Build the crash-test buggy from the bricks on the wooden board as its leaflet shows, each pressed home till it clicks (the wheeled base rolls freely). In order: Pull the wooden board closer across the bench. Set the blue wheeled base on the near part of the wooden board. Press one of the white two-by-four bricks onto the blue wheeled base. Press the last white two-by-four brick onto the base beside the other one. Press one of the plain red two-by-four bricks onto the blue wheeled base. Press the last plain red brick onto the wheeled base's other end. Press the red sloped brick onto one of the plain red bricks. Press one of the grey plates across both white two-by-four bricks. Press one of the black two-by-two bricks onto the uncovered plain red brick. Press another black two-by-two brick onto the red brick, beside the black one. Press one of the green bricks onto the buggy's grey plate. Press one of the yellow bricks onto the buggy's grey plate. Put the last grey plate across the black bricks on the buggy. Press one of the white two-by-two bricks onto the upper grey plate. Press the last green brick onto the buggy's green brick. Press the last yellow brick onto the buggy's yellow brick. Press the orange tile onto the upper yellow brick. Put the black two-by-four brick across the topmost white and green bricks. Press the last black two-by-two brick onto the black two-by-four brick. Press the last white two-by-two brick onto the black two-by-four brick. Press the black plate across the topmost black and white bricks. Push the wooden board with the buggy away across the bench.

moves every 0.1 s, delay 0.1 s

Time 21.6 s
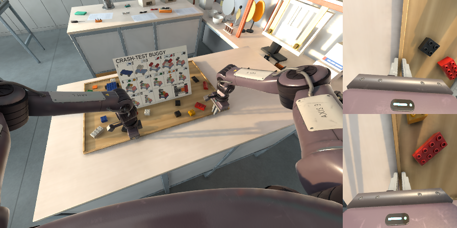C555 R565670371500600500466500594010e581560308 L452670330500600500466500594010e408555289 E492554

R504500486 L504500487
R506500480 L506500480
R508500475 L509500475
R509500472 L510500472
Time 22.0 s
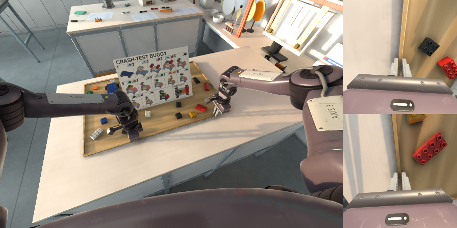C555 R567670365500600501466499594010e587559305 L454670325499600501466499594010e407555287 E492554

R510500471e516494491 L511500470
R510500470 L511500469
R511500469 L511500469
R511500468 L511500468e500501500
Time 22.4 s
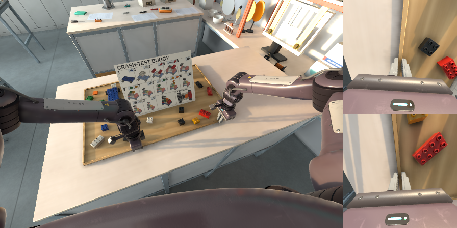C555 R571670355500600501466499594010e597556300 L458670314499600501466499594010e405556287 E492554

R511500468 L512500468
R510500469 L512500468
R510500469 L511500468
R509500470 L510500470
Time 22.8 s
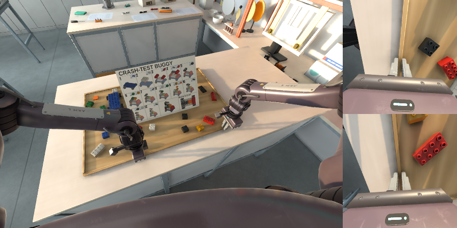C555 R575670343500600501466499594010e606554292 L462670303499600501466499594010e404556286 E492554

R508500473e514504484 L509500472
R508500475 L509500474
R507500478 L508500477
R506500481 L507500480
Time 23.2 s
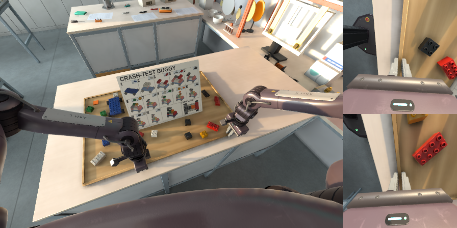C555 R578669333500600501466499594010e613555284 L466669293499600501466499594010e404558287 E492554

R504500483 L506500483e504502502
R504500486 L505500485e504501502
R503500488 L504500488
R502500490 L503500490
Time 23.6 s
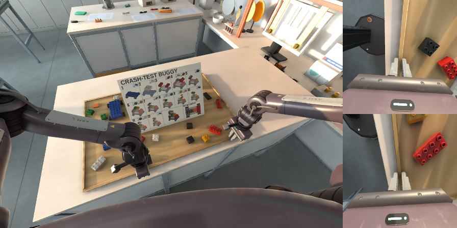C555 R580670328500600501466499594010e617555280 L468670288499600501466499594010e406559287 E492554

L502500492
L501500494
hold
hold
R500500496500500500520 L501500495499500499520
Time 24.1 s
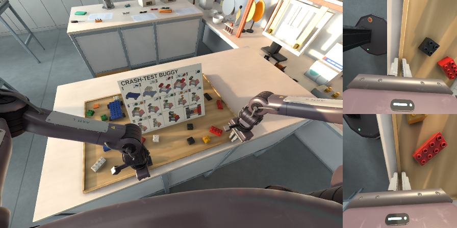C555 R581670327500600501466499594010e617555279 L468670287499600501466499594010e406560287 E492554

hold
hold
hold
hold
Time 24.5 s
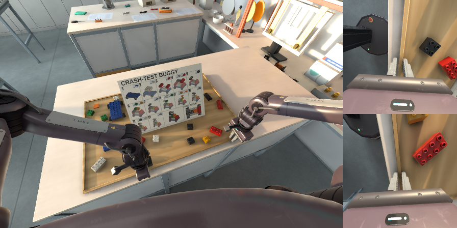C555 R581670326500600501466499594018e617555279 L468670286500600500467500594024e406560288 E492554

L499500499500499500500
hold
hold
hold
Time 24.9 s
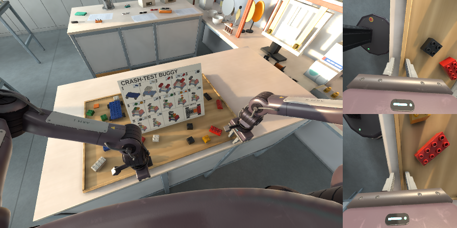C555 R581670327500600501466499594030e617555279 L468670286500600500466500594030e406560288 E492554

hold
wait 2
R499489499 L499490499
R498477498 L499479499
R492470492 L500473499
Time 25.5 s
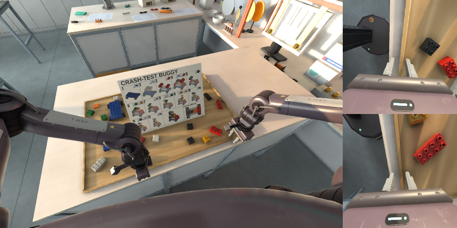C555 R581667326500600501466499594030e618554278 L468667286500600500466500594030e405559288 E492554

R484470483500501500500 L499473498
R475477474500502500500 L499479498e498485500
R470486467499503500500 L499487499
R471491469499503500500 L499493499
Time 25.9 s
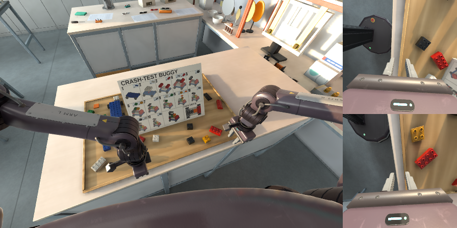C555 R573656318500600501468499595030e621552274 L468657286500600500466500594030e403553287 E492554

R476493474500503500500
R482495481
R488497487500501500500 L500500499
R494498493
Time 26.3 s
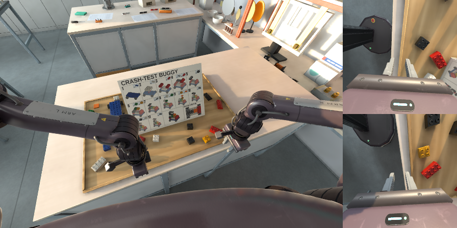C555 R564653308500600501472499596030e621552273 L468656286500600500466500594030e404551287 E492554

hold
hold
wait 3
R499500500
hold
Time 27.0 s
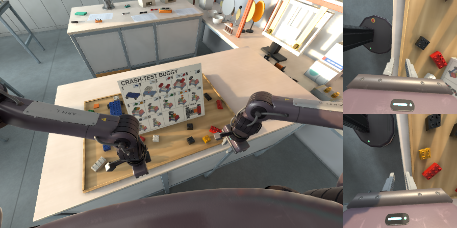C555 R563653308500600501472499596030e621552274 L468656286500600500466500594030e404551287 E492554

R499499499
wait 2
B499504495
B497515481
R498499498 B495527466
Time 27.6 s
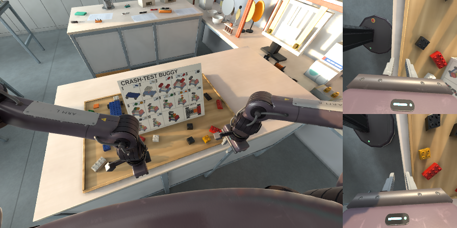C555 R563653308499600501472499596030e620552274 L468656286500600500466500594030e403551287 E492554

B494532461
B495525470
B498513485
B502512487
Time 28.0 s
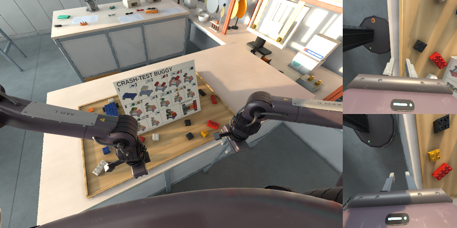C555 R563653308500600501472499596030e621552275 L468656286500600500466500594030e404551288 E492554

B506523474
B509533463
R494497498500500499500 B509532464
B505521478
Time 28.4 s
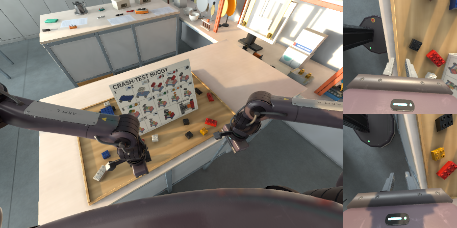C555 R561654308499600500472500596030e617552274 L467656286499600500466500594030e400551286 E492554

R498498497
hold
hold
hold
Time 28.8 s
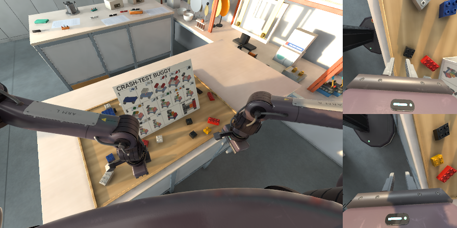C555 R564653308501600501472500596030e623552274 L470656286500600500466500594030e407551288 E492554

hold
hold
hold
hold
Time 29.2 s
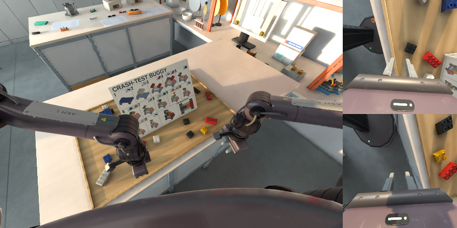C555 R562653308500600500472500596030e619552275 L467656286500600500466500594030e402551287 E492554

hold
hold
R500499499 L491499504500504500540
R498499499 L479499509500508500540
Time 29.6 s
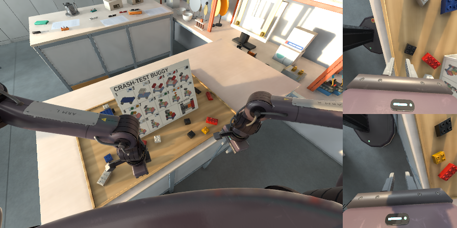C555 R563653308500600500472500596030e620552274 L468656286500600500466500594030e403551287 E492554

L468499514500512500540
L461499518500515500540
L459499522500517500540
L458499523501517500533
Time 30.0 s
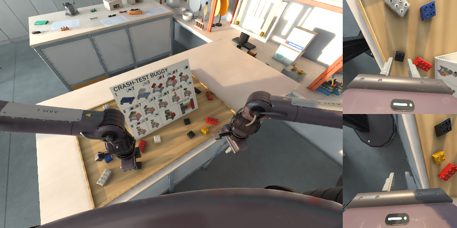C555 R562653308500600500472500596030e620552275 L456656293500600500483500598046e394548280 E492554

L459498524501517500500e478499477
L459498525500518500500e482500480
L461499526500518500500e488505485
L464498528500518500500e494504492
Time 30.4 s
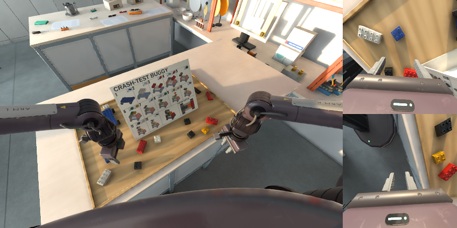C555 R563653308500600500472500596030e620552275 L438655304500600500509500600079e384546270 E492554

L468498528500518501500
L471498529501517501500
L474499530501517500500
L476498531500518500500
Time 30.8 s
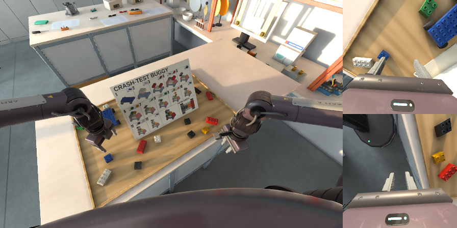C555 R563653308500600500472500596030e621552274 L424654317500600500535500594079e383546268 E492554

L479498531500518500500
L482498532501517500500
L485498534501517501500
L488498534501518501500
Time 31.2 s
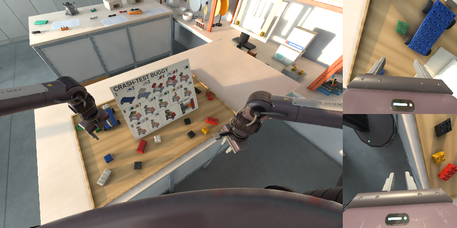C555 R563653308500600500472500596030e621552274 L414654331500600500559500581079e387545273 E492554

L491498534500517500500
L493499533500516500500e524513522
L496499529501514500500e522514519
L498500523501512500500e522511517
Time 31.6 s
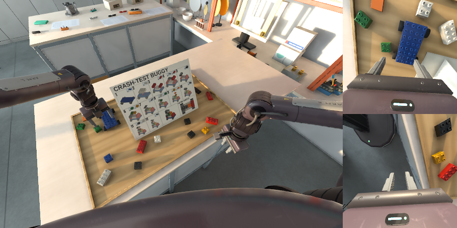C555 R563653308500600500472500596030e621552274 L410654347500600500578500563079e396548282 E492554

L499499516501509501500
L500498509500505501500
L500498504500502500500
hold
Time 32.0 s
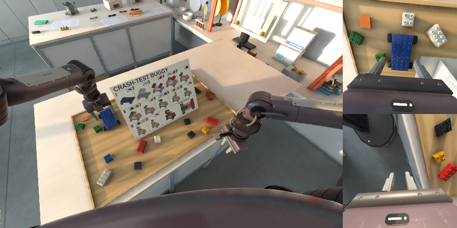C555 R563653307500600500472500596030e621552274 L409653355500600500586500552079e404550287 E492554

hold
hold
hold
hold
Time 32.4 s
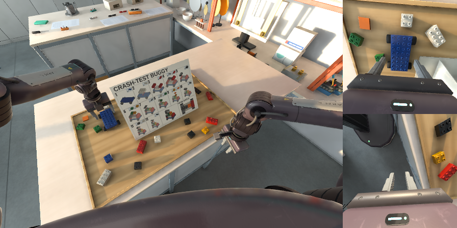C555 R563653308500600500472500596030e621552274 L409654355500600500586500551079e404551287 E492554

hold
L500499498
hold
L500499498
hold
L500501498
L499508500500499500500
L498515501500498500500
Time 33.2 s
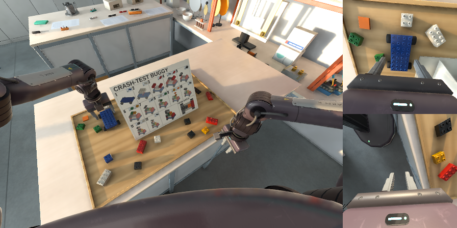C555 R563653308500600500472500596030e621552274 L409654355500600500586500552079e404551287 E492554

L499518501
L499518500
L500515498
L500511498501500500471
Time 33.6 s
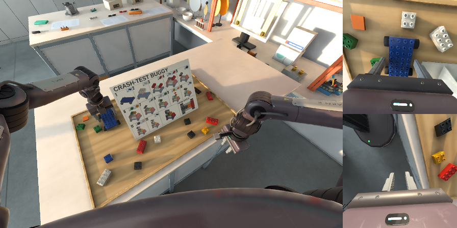C555 R563653307500600500472500596030e621552274 L409662356500600499585500553079e408556289 E492554

L499506498
hold
L500500498
hold
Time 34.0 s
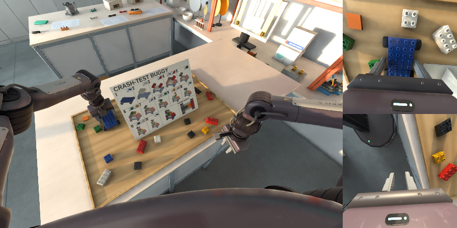C555 R563653308500600500472500596030e621552274 L409665356500600500585500553070e408559289 E492554

hold
hold
hold
L500487498
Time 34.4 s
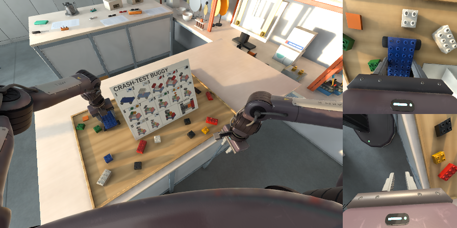C555 R563653308500600500472500596030e621552274 L409665356500600500585500553063e408559289 E492554

L500476496
L501473484
L503476470500501500500
L504484457500502500500
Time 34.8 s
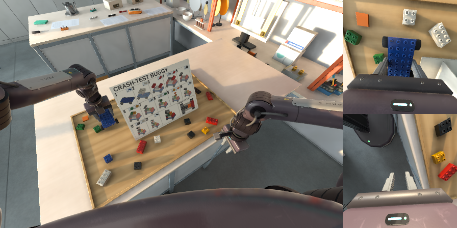C555 R563653307500600500472500596030e620552273 L409656351499600501585500553063e402553286 E492554

L506494449499502499500
L506500446499502499500
L507500447500502500500
L508500446500503500500
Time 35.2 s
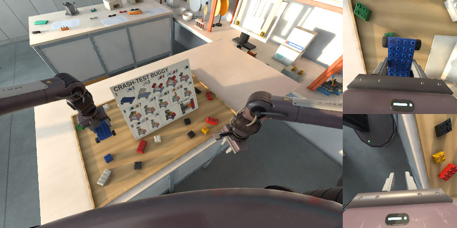C555 R563653308500600500472500596030e621552274 L412654330500600501587500550063e387547273 E492554

L510499447499503500500
L516499449499503500500
L523499453499503500500
L534499462499503500500e500501500
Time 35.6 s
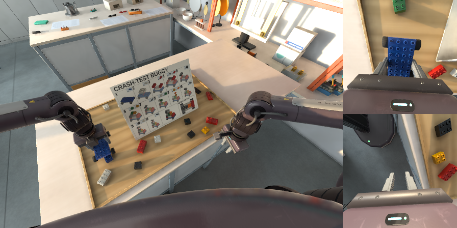C555 R563653308500600500472500596030e621552274 L418653308499600501589500546063e377548260 E492554

L543500473500504499500e510499517
L549500487500504500500e519500531
L552499499500503500500
L552498508500503500500
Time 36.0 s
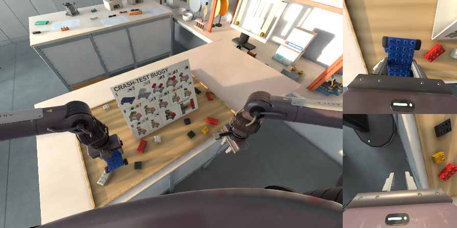C555 R563653308500600500472500596030e621552275 L437654299499600500591500541063e380548265 E492554

L551498513500503499500
L550499517500502499500
L548499520500502500500e543503534
L547499522500502500500e545502531
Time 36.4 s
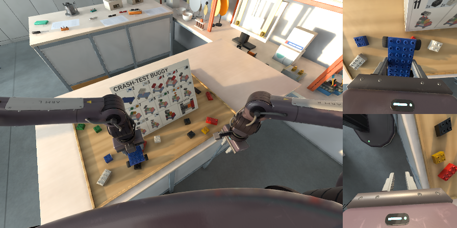C555 R563653308500600500472500596030e620552274 L459653306499600500593501538063e396550281 E492554

L547499522500502499500e545504526
L547499522500503499500
L547498522501503500500
L546498522501502500500
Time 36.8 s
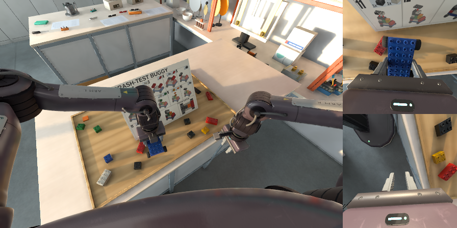C555 R562653308500600500472500596030e620552274 L480653316500600499594501534063e415552293 E492554

L544499521501502499500
L538502518501502499500
L530504514501502500500
L518508508
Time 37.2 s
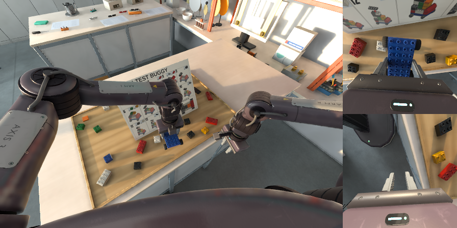C555 R562653308500600500472500596030e620552274 L499654325500600500595500531063e435554297 E492554

L507510503
L500506501
hold
hold
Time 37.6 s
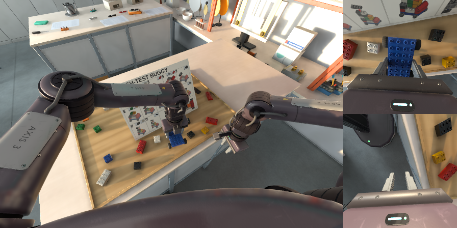C555 R562653308500600500472500596030e620552274 L502657327500600500595500531063e442557298 E492554

L500499498500501500500
hold
hold
hold
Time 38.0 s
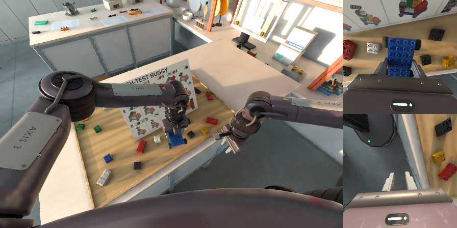C555 R562653308500600500472500596030e620552274 L502658327499600500595500530063e442557298 E492554

hold
L498499499
L498499500
hold
hold
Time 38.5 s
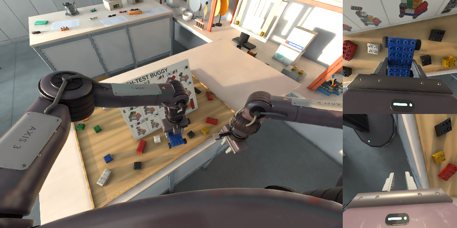C555 R562653308500600500472500596030e620552274 L502658327499600500595500530063e442557298 E492554

L499499498
hold
L499502499
L499508499
L499512498
L499512498
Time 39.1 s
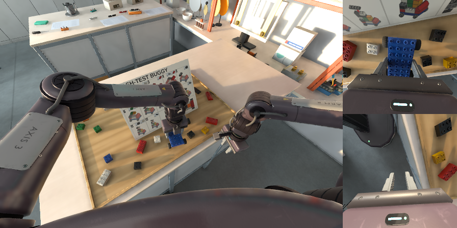C555 R562653308500600500472500596030e620552274 L502659327499600500595500530063e443558298 E492554

L499511499
L499509499
L499505498
hold
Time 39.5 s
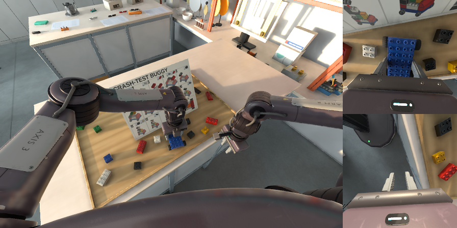C555 R562653308500600500472500596030e620552274 L502665327499600500595500530063e444561297 E492554

L499500498
L499500499
hold
L499500498500500500511
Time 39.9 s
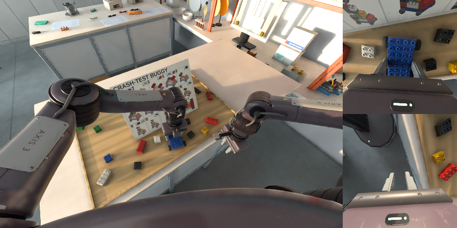C555 R562653308500600500472500596030e620552274 L502665327500600500595500530063e444561297 E492554

hold
L498499498
hold
hold
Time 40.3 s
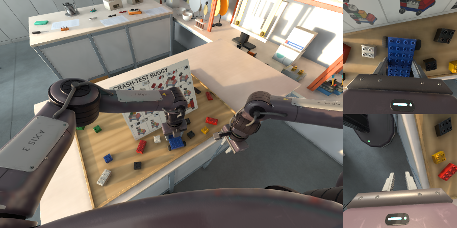C555 R562653308500600500472500596030e620552274 L502665327500600500596500530063e443561297 E492554

hold
hold
hold
hold
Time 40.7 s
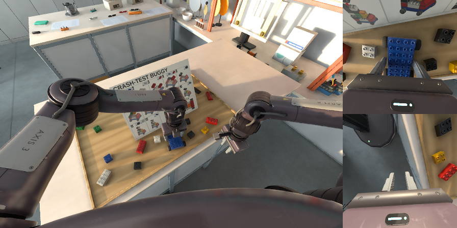C555 R562653308500600500472500596030e620552274 L502665327500600500595500530074e443561297 E492554

hold
L499487499
L497474498500499500500e496482502
L487466497500498500500e485478502
L478465496500497500500
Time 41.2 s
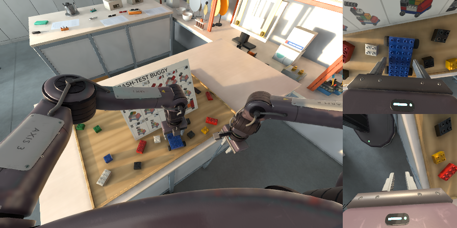C555 R562653308500600500472500596030e620552274 L502660327500600500595500530074e442557297 E492554

L473468496500495500500
L472474496500495500500
L478482496499497500500e481484497
L486489497499498500500e494483498
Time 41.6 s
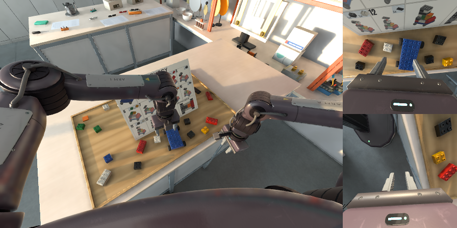C555 R562653308500600500472500596030e620552274 L491646326500600501593500536074e429549297 E492554

L493495498e499489499
L498498498
hold
hold
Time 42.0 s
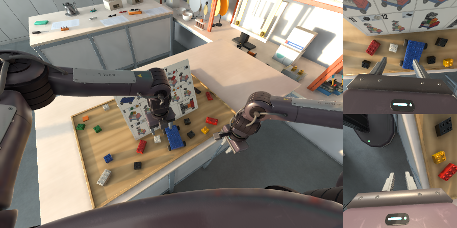C555 R562653308500600500472500596030e620552274 L488643325500600500593500538074e426544296 E492554

L498500499 B500500501
B500500505
B500500513
B500500523
